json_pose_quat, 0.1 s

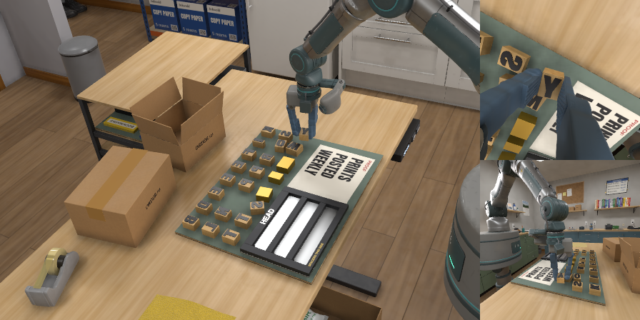R 530 -414 52, 1 -1 -100, -99 11 -1, 27. Base. Camera 362 856 982, 23 -75 -62, -97 -21 -10
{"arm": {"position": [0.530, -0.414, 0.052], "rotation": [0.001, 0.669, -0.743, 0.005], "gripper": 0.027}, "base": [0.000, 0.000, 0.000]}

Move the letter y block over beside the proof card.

{"arm": {"position": [0.525, -0.404, 0.063], "rotation": [-0.002, 0.710, -0.704, 0.000], "gripper": 0.017}}
